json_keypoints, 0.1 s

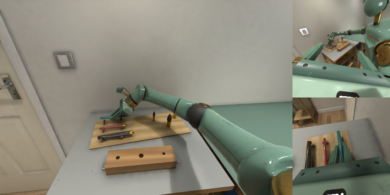R 729 -237 870, 39 66 -64, 88 -47 6, 14. L 321 336 1165, 24 -97 -9, -92 -19 -35, 110. Base. Head -38 27. Camera 206 -56 1255, 70 -55 -46, -61 -79 0
{"right": {"points": [682.1, -316.8, 946.7, 714.0, -229.4, 869.0, 744.3, -245.4, 871.1]}, "left": {"points": [292.1, 452.4, 1175.8, 261.2, 323.7, 1142.6, 380.3, 349.0, 1188.2]}, "base": [0.0, 0.0, 0.000], "head": [-0.662, 0.472]}

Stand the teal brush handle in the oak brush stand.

{"right": {"points": [668.9, -311.0, 966.2, 707.4, -226.6, 889.4, 723.4, -238.4, 887.1]}, "left": {"points": [291.8, 452.3, 1175.9, 260.9, 323.6, 1142.7, 380.0, 348.9, 1188.3]}, "base": [-0.1, 0.0, 0.000], "head": [-0.660, 0.472]}
